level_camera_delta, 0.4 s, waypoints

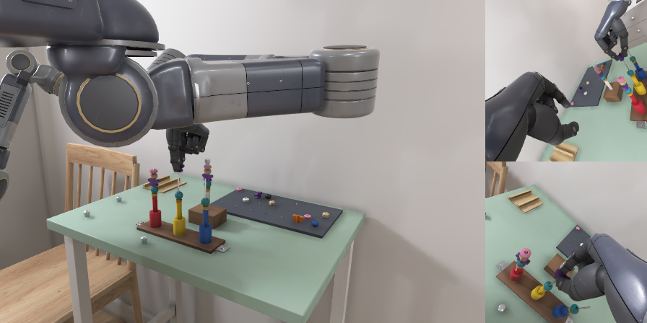R -138 214 764, -12 99 7, 27 -4 96, 0, tips 15 36 124, 16 55 126, 6 46 63, -10 42 56, -22 42 51. L -341 149 901, 44 90 4, -90 44 -8, 14, tips 15 -27 125, 15 -68 126, 6 -44 74, -10 -40 66, -22 -39 60. Base. Camera 391, 1 26 97, 100 -2 0

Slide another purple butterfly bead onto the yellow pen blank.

R500534500500499500500t501512496i502488495m500499501r500500501l500500500 L500500500500500500501t499501499i500500500m500501500r500500500l500500499 B500500500
